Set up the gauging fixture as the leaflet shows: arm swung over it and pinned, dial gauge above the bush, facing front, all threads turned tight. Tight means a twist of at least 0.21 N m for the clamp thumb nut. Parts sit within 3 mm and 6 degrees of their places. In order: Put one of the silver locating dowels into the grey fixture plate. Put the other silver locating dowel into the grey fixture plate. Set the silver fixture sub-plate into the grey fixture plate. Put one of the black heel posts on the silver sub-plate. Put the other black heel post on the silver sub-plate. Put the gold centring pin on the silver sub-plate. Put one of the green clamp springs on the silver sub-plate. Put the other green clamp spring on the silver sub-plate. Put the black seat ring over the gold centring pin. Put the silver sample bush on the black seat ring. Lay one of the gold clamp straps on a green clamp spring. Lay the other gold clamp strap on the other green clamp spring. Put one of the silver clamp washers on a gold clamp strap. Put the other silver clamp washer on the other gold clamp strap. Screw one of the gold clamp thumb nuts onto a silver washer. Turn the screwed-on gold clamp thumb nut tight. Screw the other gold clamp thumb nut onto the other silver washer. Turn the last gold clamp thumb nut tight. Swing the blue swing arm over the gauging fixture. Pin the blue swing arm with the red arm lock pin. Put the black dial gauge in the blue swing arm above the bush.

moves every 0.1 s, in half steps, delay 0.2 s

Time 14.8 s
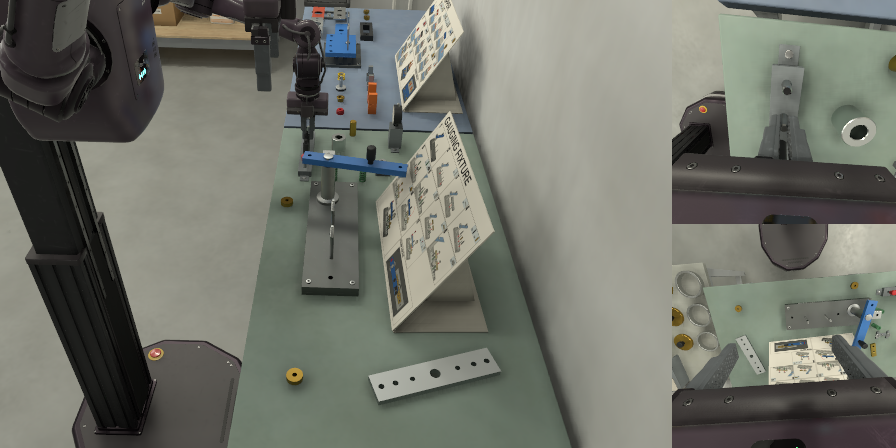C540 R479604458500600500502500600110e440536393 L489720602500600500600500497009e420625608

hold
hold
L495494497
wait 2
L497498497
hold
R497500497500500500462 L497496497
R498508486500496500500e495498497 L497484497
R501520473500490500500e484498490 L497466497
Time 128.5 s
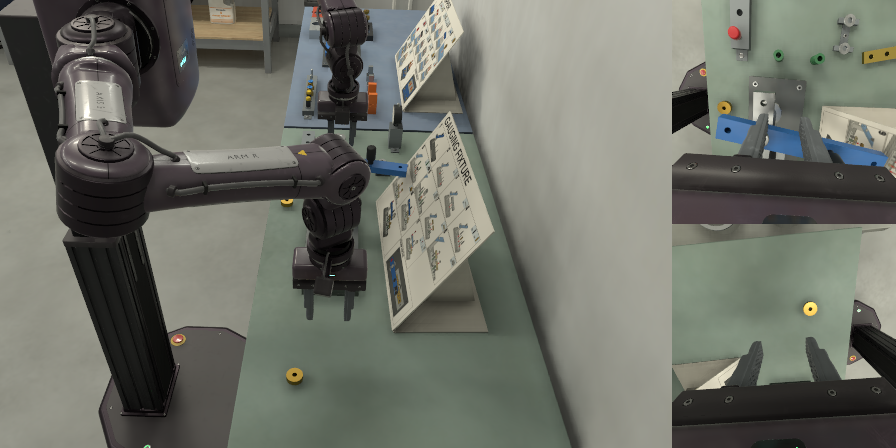C540 R504685405500600500400500502050e442595372 L512688548500599512600500497036e483581599

L516522619494500499500e437542571
L513522619494500499500e438534560
L516520619e445528546
L516522619497500500500
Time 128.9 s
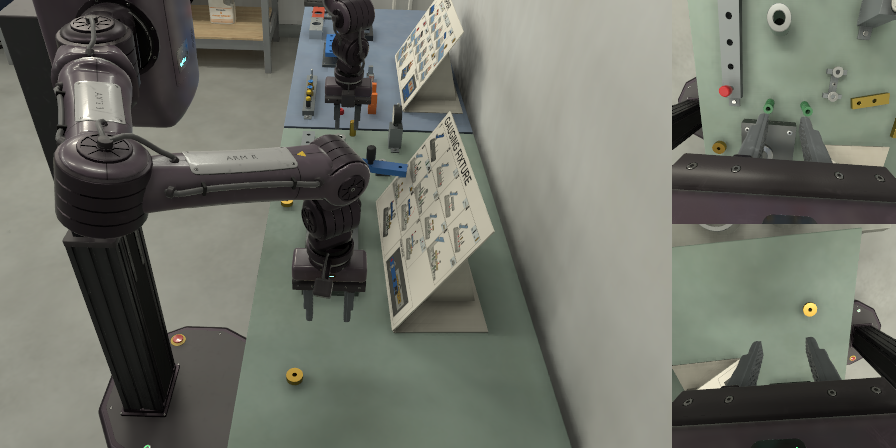C540 R504685405500600500400500502050e442595372 L516693574500600507600500497036e468588616

L515524615494500499500
L515528612494500499500
L514534608494500499500
L513536593
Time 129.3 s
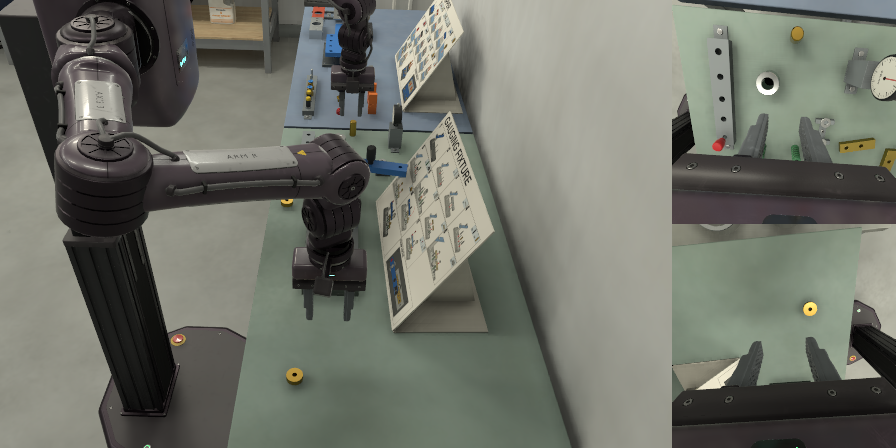C540 R504685405500600500400500502050e442595372 L519698600500600503600500497036e459592621

L507540575497500500500
L505536543
L501528520
L499514506
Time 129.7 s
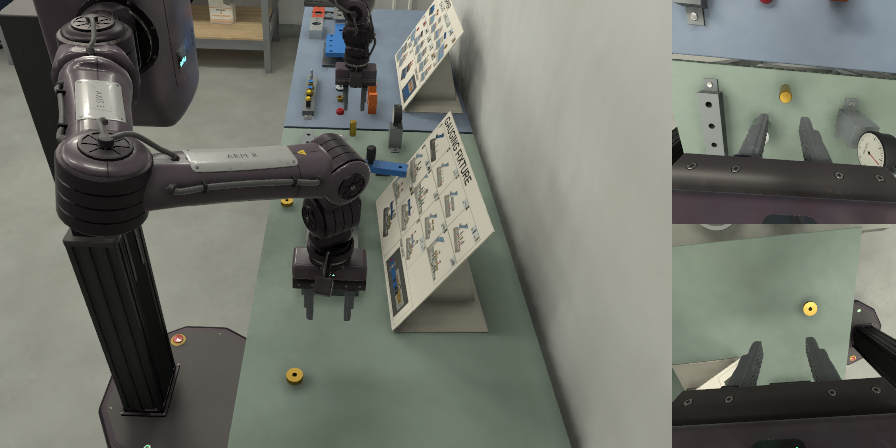C540 R504685405500600500400500502050e442595372 L522707619499600500600501497036e460596621

hold
hold
hold
hold
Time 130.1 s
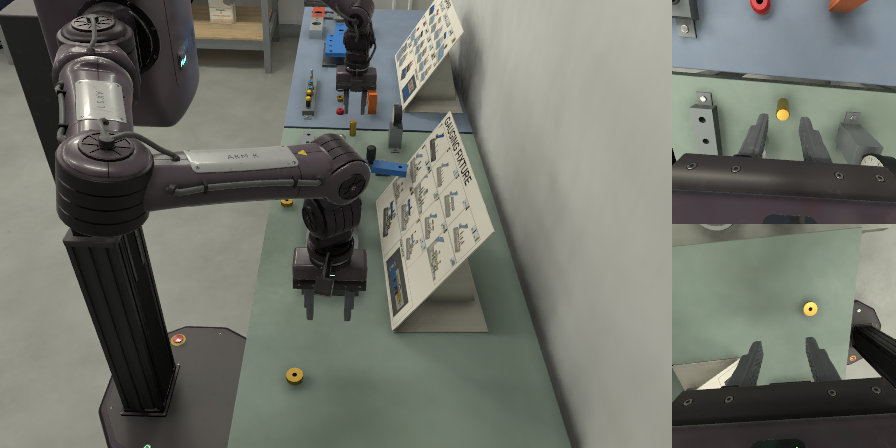C540 R504685405500600500400500502050e442595372 L522710621500600500600500497036e461597620

hold
L499498498
L499498496
hold
hold
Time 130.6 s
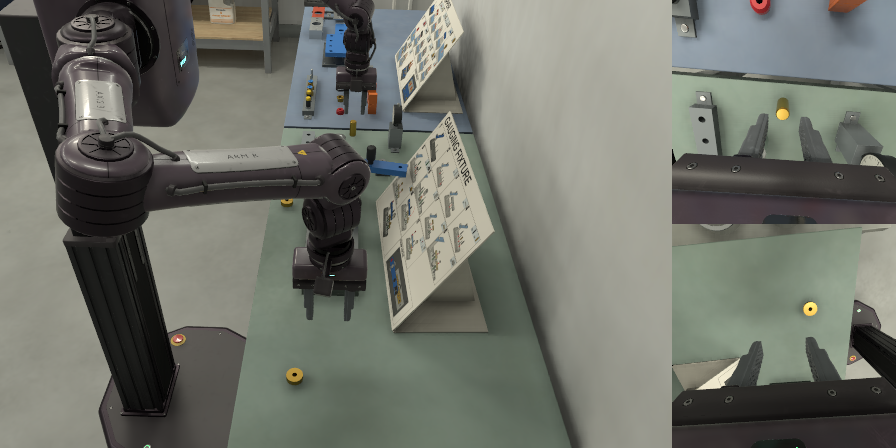C540 R504685405500600500400500502050e442595372 L522710620500600500600500497036e461597620

hold
L496512501
L494526499
L493538498
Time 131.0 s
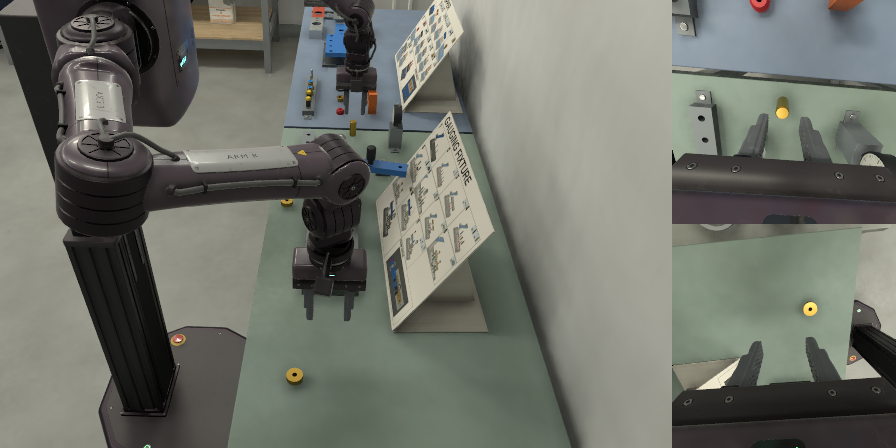C540 R504685405500600500400500502050e442595372 L522711620500600500600500497036e461597620

L496544498499500498500
L497538500
L499528498500500500464
L497516500
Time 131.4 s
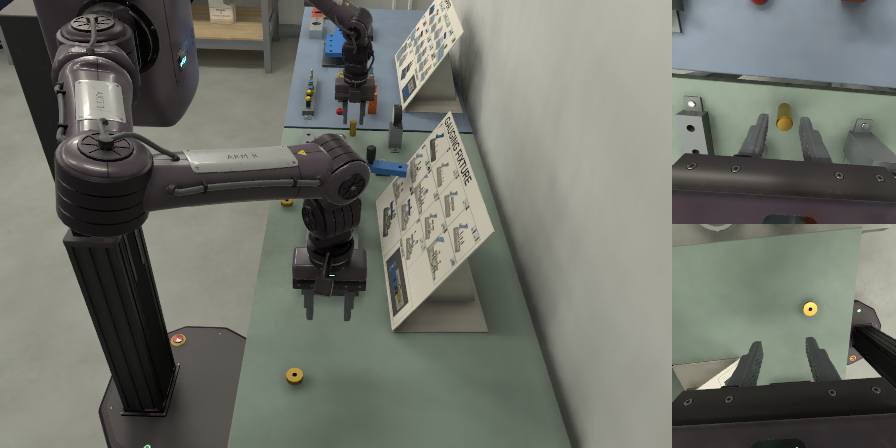C540 R504685405500600500400500502050e442595372 L522720620500600500600500497036e464602618

L497506500
hold
hold
hold
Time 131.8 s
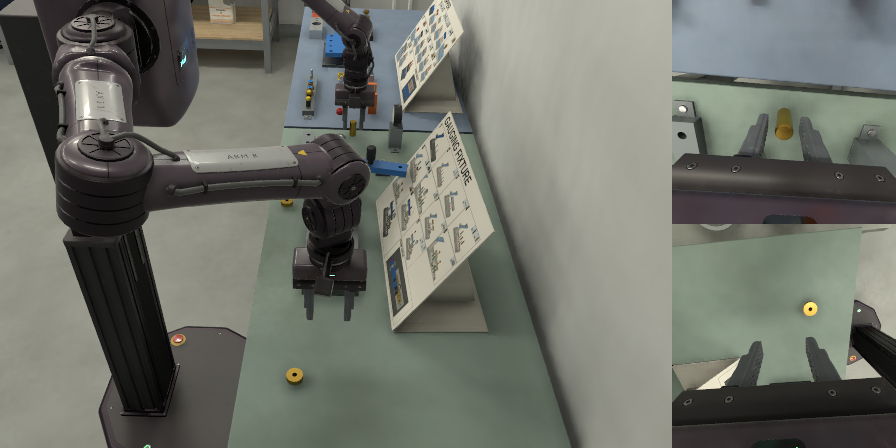C540 R504685405500600500400500502050e442595372 L522722620500600500600500497022e465603617

hold
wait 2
L497480500
L496458495
L496434483
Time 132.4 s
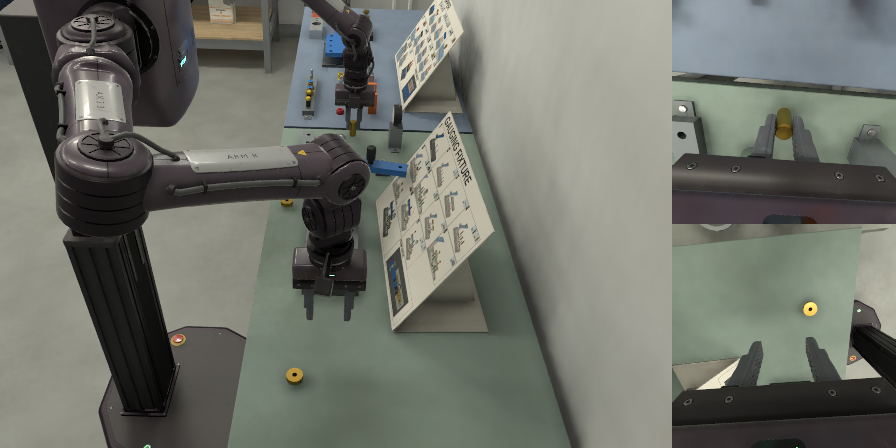C540 R504685405500600500400500502050e442595372 L522721620500600500600500497018e464602617

L493416467
L490414441
L487422419
L487434404
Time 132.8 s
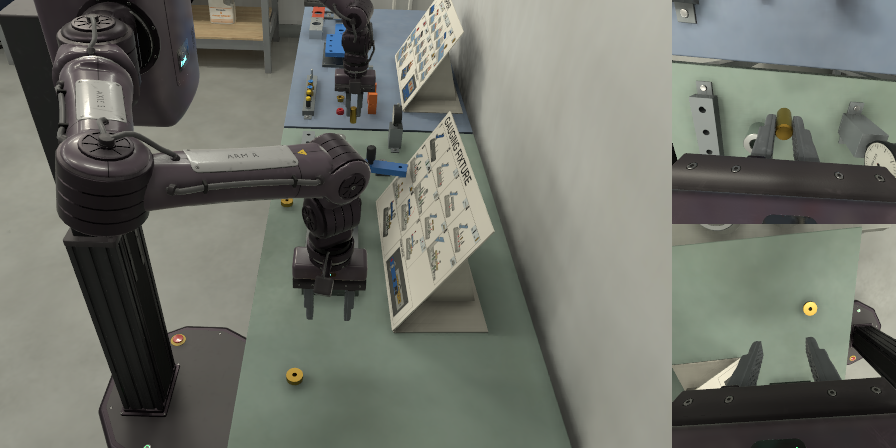C540 R504685406500600500400500502050e442595372 L521705613500600500600500497018e458595622

L485448395
L484462391e524486488
L482468388e536488478
L483472386e542490475
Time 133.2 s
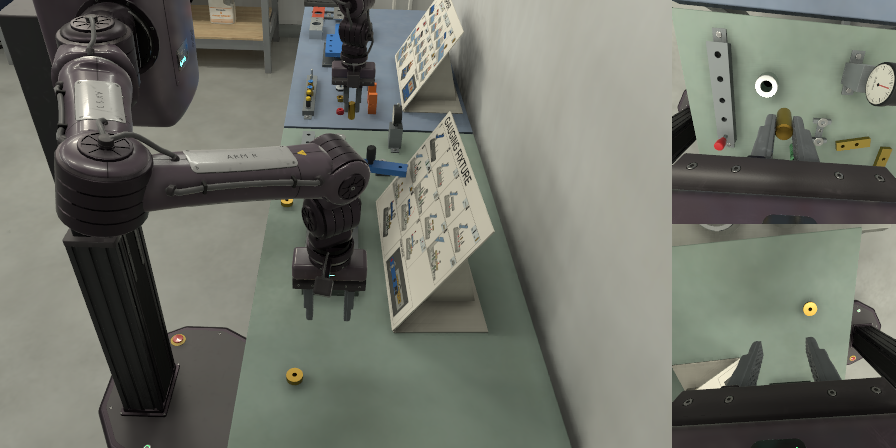C540 R504685405500600500400500502050e442595372 L518693590500600500600500497018e459592621

L483474386e550490466
L483476386e555492460
L483476386e558494451
L483476386e560494444
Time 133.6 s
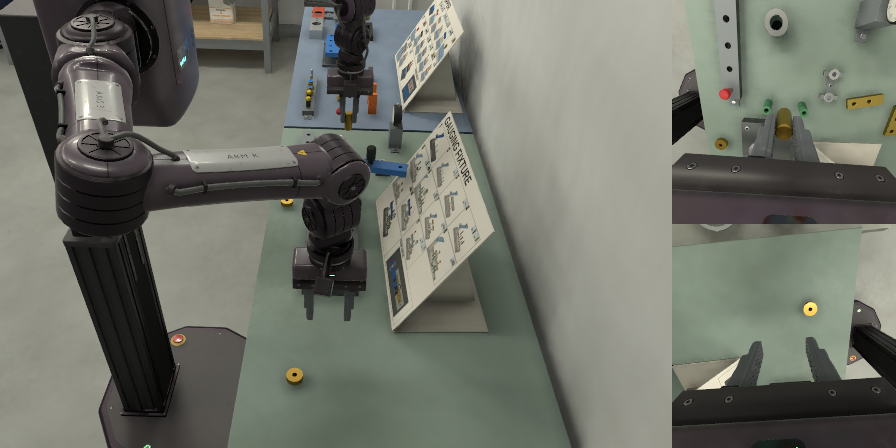C540 R504685405500600500400500502050e442595372 L515688565500600500600500497018e469590615

L483476386e559494440
L483476386e560488429
L482476388e559472417
L482476388499500498500e552456407
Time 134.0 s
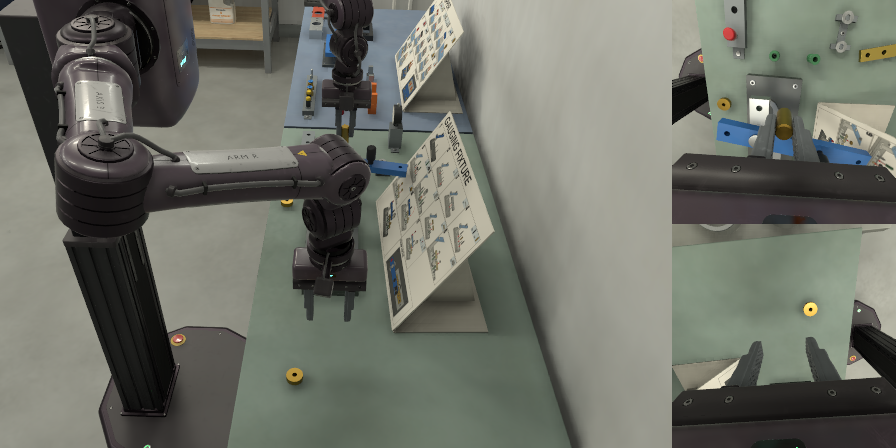C540 R504685405500600500400500502050e442595372 L512683540500600500600500497018e482588602

L482480388e546468405
L483490389e540492401
L483506389
L484530396
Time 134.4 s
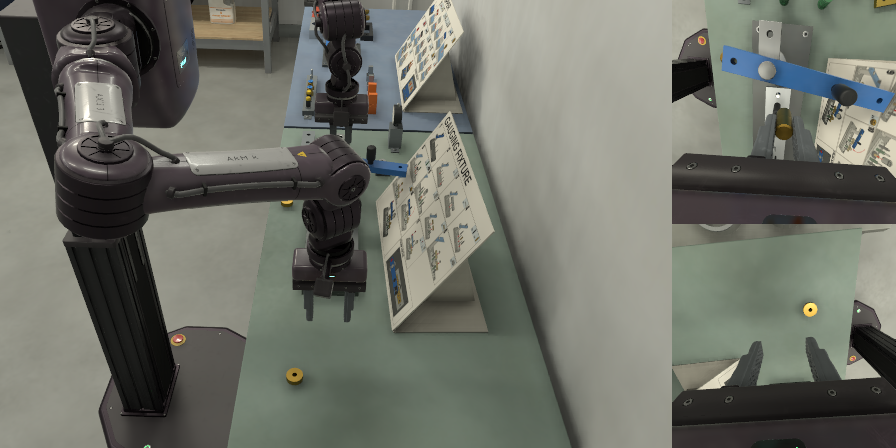C540 R504686405500600500400500502050e442595372 L509679514500600500600500497018e492582581

L486552408
L488576429
L492590450
L495588473
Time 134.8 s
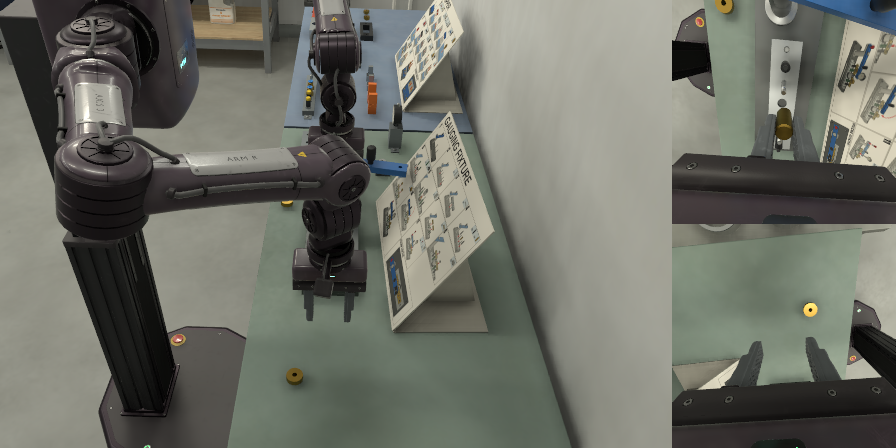C540 R504686405500600500400500502050e442595372 L507691494500600500600500497018e497591560

L497578490
L497558500
L497536503
L498516504
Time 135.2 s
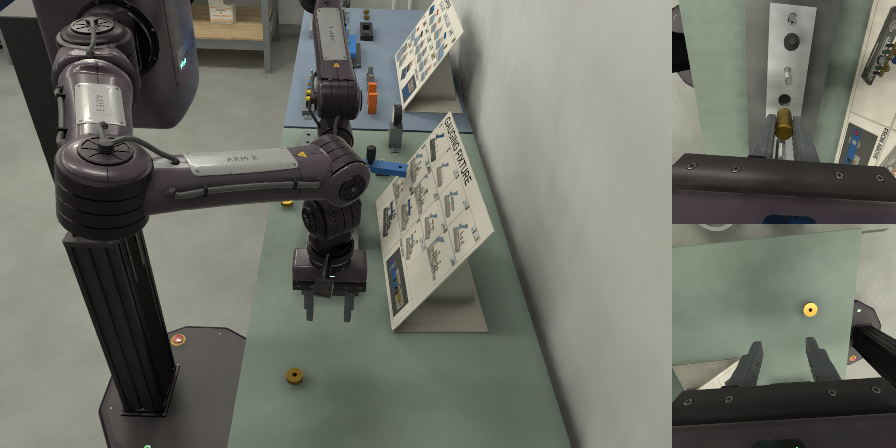C540 R504685405500600500400500502050e442595372 L506708489500600500600500497018e497602553

hold
hold
hold
hold
L498498504
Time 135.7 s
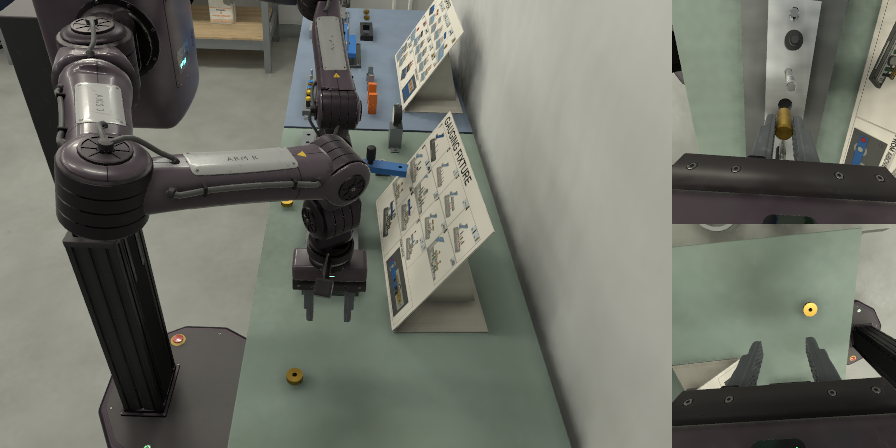C540 R504685405500600500400500502050e442595372 L506710489500600500600500497018e497603553

L499498506
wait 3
L497500503
L497504505
L499506508
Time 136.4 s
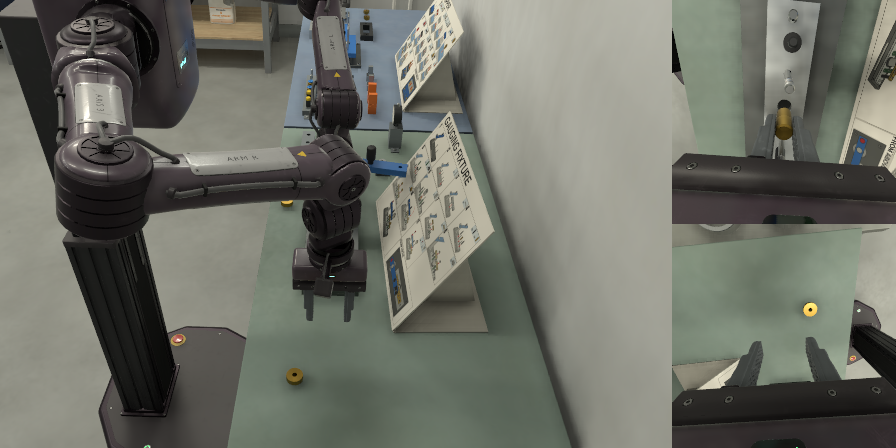C540 R504685405500600500400500502050e442595372 L506710490500600500600500497018e497603553

L499506508
L498508510
L498510507
L497510503
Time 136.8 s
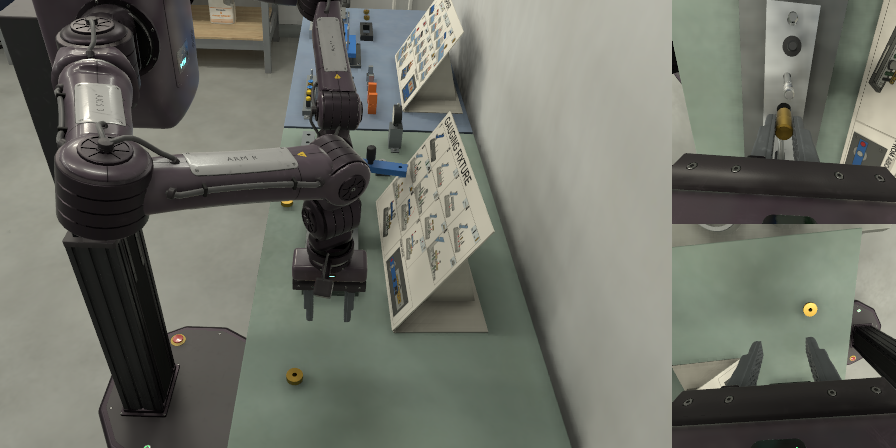C540 R504685405500600500400500502050e442595372 L506712491500600500600500497018e497604554

L496508501
L498508501
L498510501
L498506501500498500500
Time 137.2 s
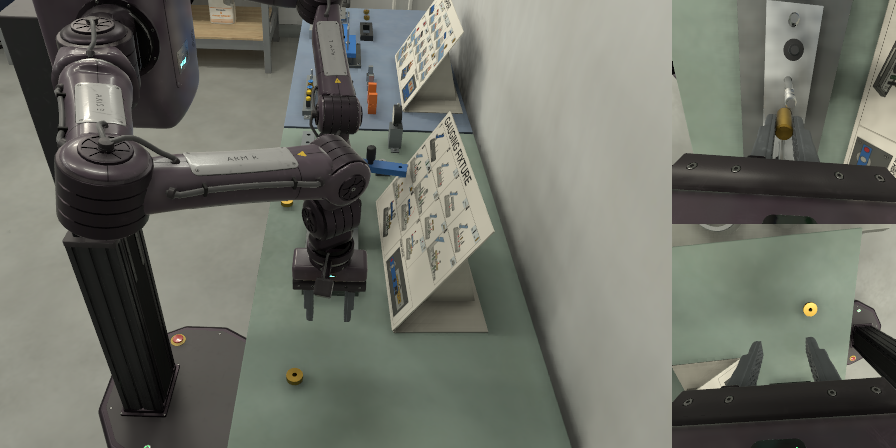C540 R504685405500600500400500502050e442595372 L506714491500600500600500497018e496606553

L497504503500498500511
L497502503500500500500
L497502503
hold
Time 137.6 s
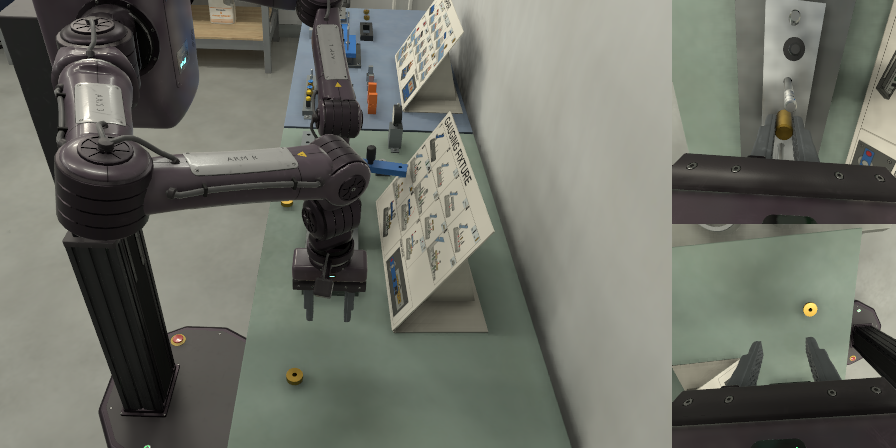C540 R504685405500600500400500502050e442595372 L506716491500600500600500498018e496607553

hold
hold
hold
L498480501
L498460504500500500507
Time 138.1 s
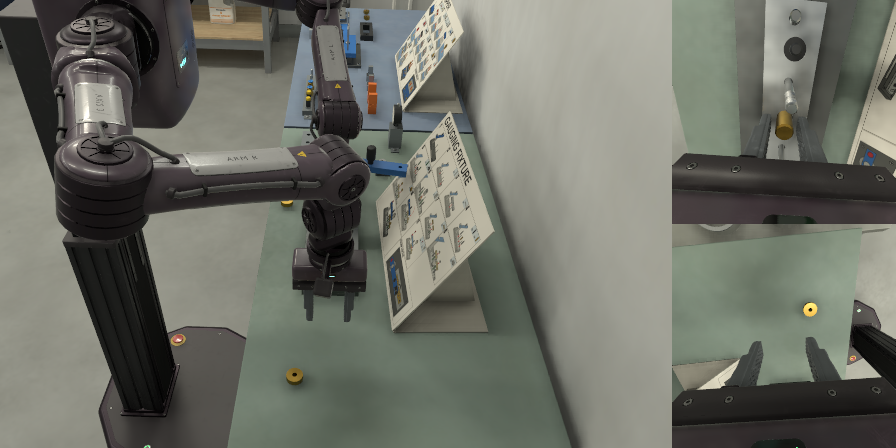C540 R504685405500600500400500502050e442595372 L506716491500600500600500498029e496607553

L499436514
L499420530
L501418557e502442558
L501430582
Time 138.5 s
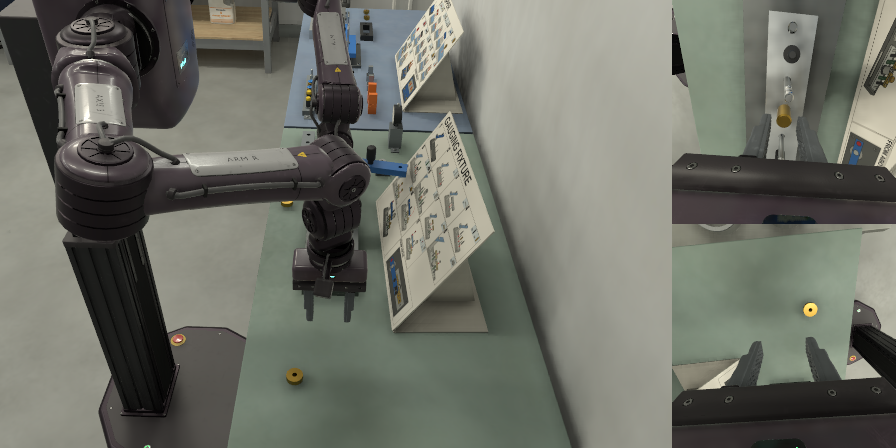C540 R504686405500600500400500502050e442595372 L506704494500600500600500498029e497600559

L501444601
L500456609
L501464614
L501472614e458474593
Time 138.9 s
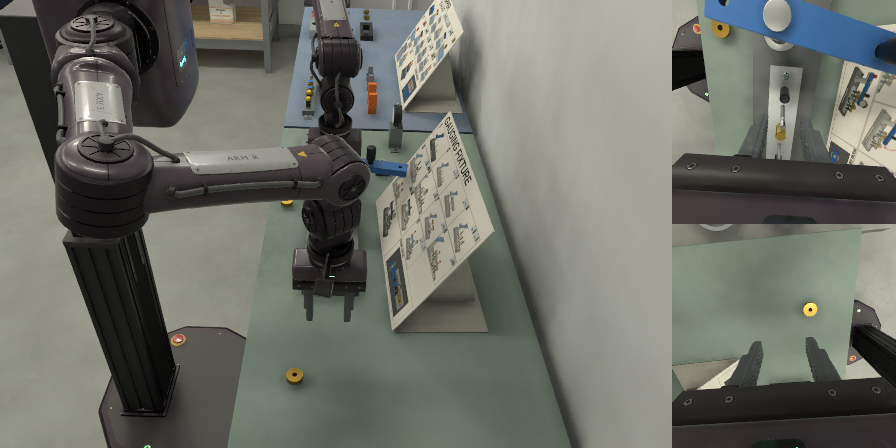C540 R504686405500600500400500502050e442595372 L507691514500600500600500498036e493590580

L501480614e451478588
L501488614e444490586
L502506615e442498577
L501526611
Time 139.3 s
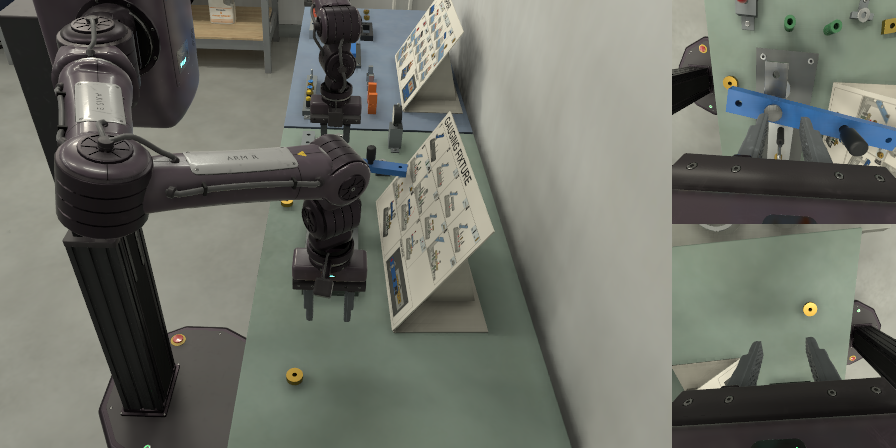C540 R504685405500600500400500502050e442595372 L507686539500600500600500498036e482585601

L501550595
L500572575
L501578548e490544513
L501572526e500544500
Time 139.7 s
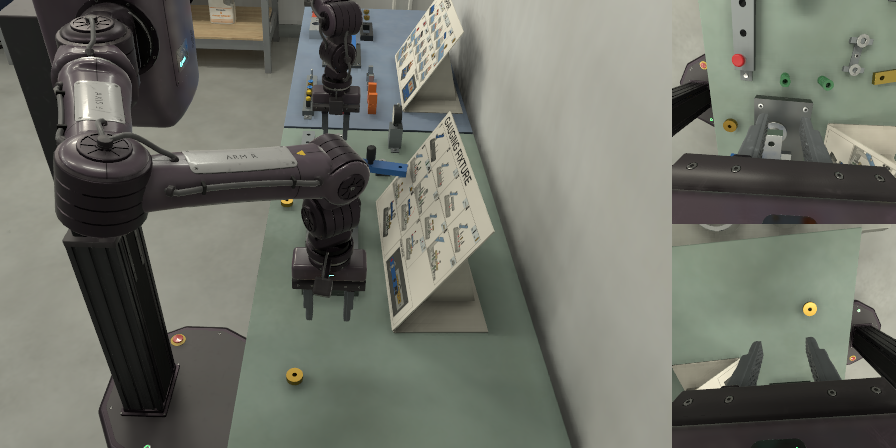C540 R504685405500600500400500502050e442595372 L508697560500600500600500498036e472590612

L498554510
L497536503
L497518500
hold
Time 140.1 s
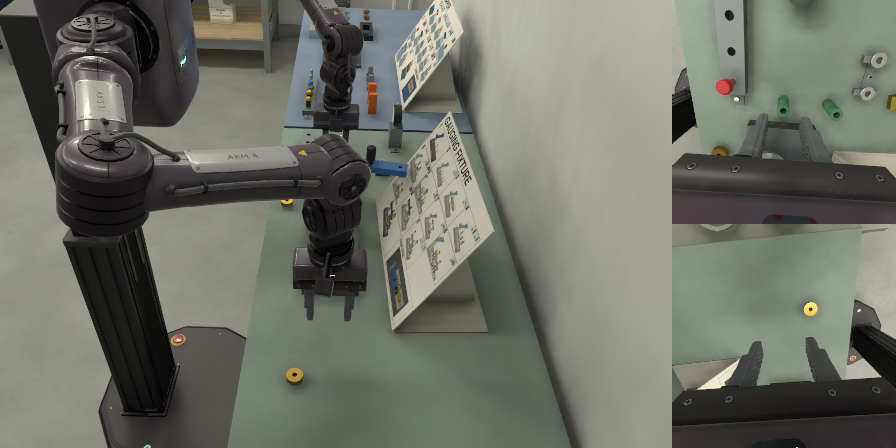C540 R504685405500600500400500502050e442595372 L508709563500600500600500498036e472597612

hold
L497498503
hold
L498506501
L497518500
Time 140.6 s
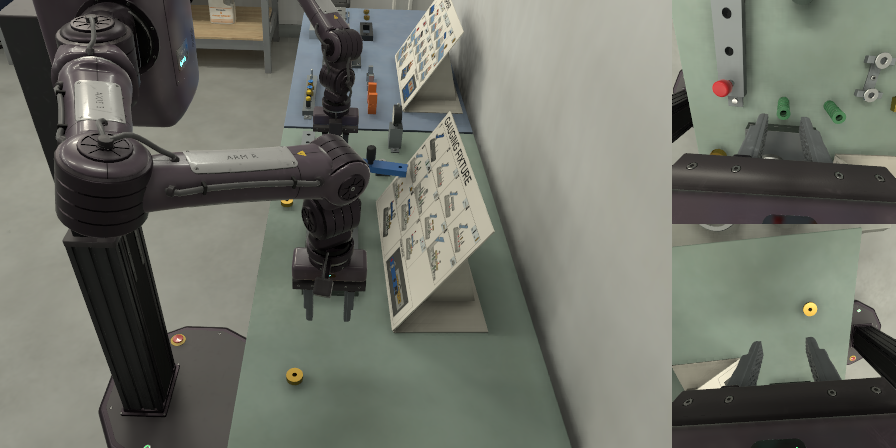C540 R504685405500600500400500502050e442595372 L508710563500600500600500498036e472597612

L496532501
L498542501
L498542501
L498534501
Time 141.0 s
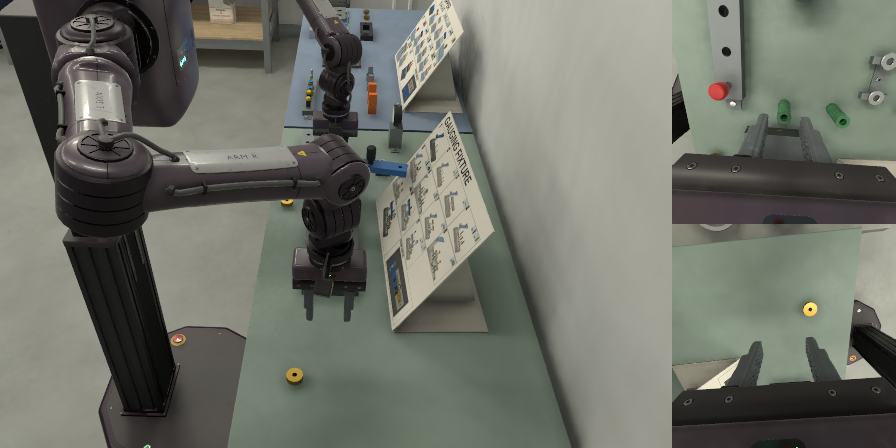C540 R504685405500600500400500502050e442595372 L507715563500600500600500498036e474601610

L497522500499500498464
L497510500
hold
L498500501
